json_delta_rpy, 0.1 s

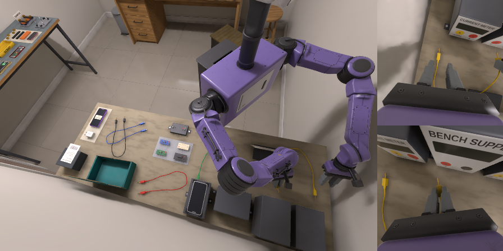R 477 -126 914, 35 -20 -92, -51 -86 -1, 12. L 609 32 959, 26 -33 -91, -78 -62 0, 32. Base. Camera 356 -470 1851, -41 21 -89, 62 77 -10

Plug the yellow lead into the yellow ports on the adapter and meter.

{"right": {"position": {"x": -0.3, "y": -0.5, "z": 0.5}, "rotation": {"roll": 0.1, "pitch": 0.0, "yaw": 0.2}, "grip": 0.00}, "left": {"position": {"x": 1.3, "y": -0.9, "z": -9.6}}}
